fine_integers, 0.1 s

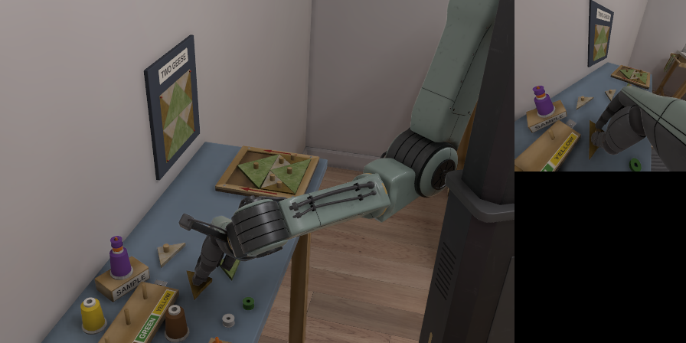R 39 517 910, 12 45 -89, 95 -30 -3, 0, tips 19 43 148, 21 71 150, 8 53 84, -13 49 75. Base. Camera -757 566 1603, 84 -16 -52, -19 -98 -1
3927,51720,90977,-22577,-16390,-5278,0,1926,4346,14828,2122,7126,15028,829,5289,8405,-1340,4881,7471,0,0,0

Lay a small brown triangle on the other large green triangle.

3967,51739,90942,-22582,-16392,-5302,41,1922,4510,14778,2127,6862,14960,822,5283,8445,-1342,4880,7484,0,0,1
